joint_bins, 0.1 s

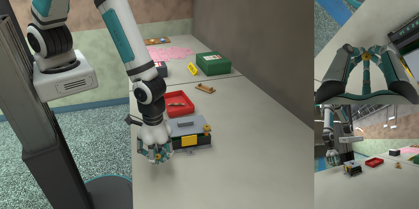R joints 64 37 121 -1 22 -40, 248 -388 62, 0 0 -100, 92 -40 0, 20, tips 0 -19 146, 18 -5 146, 11 14 145, -10 14 146, -18 -6 146. Torso joints 796. Base. Camera 63 -825 555, 36 77 -52, 88 -47 -9

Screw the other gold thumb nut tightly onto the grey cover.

124 123 131 128 130 104 8 128 128 128 128 128 128 128 128 128 128 128 128 128 128 128 128 128 128 128
